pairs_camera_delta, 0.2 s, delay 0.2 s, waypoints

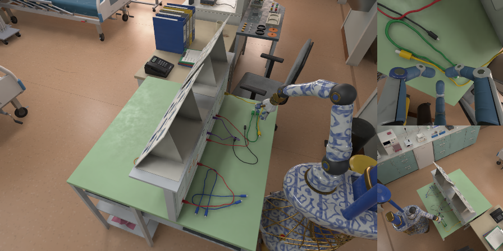R 456 -71 1494, -27 46 84, 15 -85 51, 22, tips 0 -19 132, 17 9 133, -16 10 133. Base. Camera 1185, 0 -66 -75

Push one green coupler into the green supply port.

position x=-7 y=-18 z=+15 rotation rx=+0.0 ry=+16.5 rz=+18.7 grip=+1 thumb thumb_x=+0 thumb_y=+0 thumb_z=+0 index index_x=+1 index_y=+1 index_z=+0 middle middle_x=-1 middle_y=+0 middle_z=+0 | base forward=+0 left=+0 turn_left=+0.0
